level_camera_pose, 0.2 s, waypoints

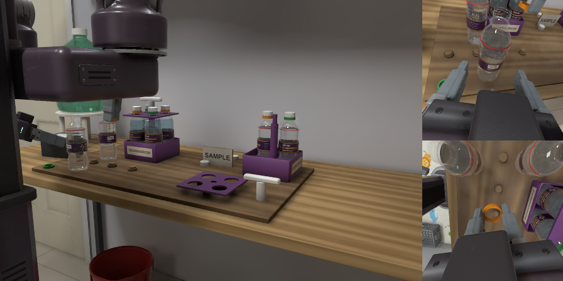R -310 137 1046, -15 99 0, 20 3 98, 33. L -460 195 972, 64 42 64, 71 -1 -70, 80. Base. Camera 315, 0 20 98, 100 0 0
R422534512485599500520503598033 L385549493564542564571499430080 B500500500

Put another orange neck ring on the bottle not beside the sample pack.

R414523510477597495494504600030
